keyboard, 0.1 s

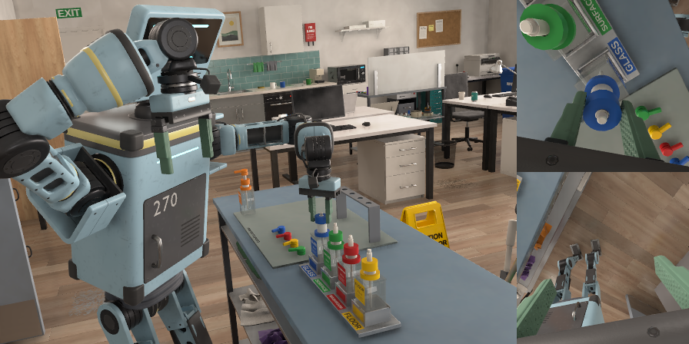R -143 180 826, 0 100 0, -49 0 -87, 110. L 141 488 1279, -1 100 0, -86 -1 52, 37. Base. Camera 1515, -2 25 97, 100 9 0

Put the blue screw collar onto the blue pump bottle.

L> f2 s2 i3 l2 x9
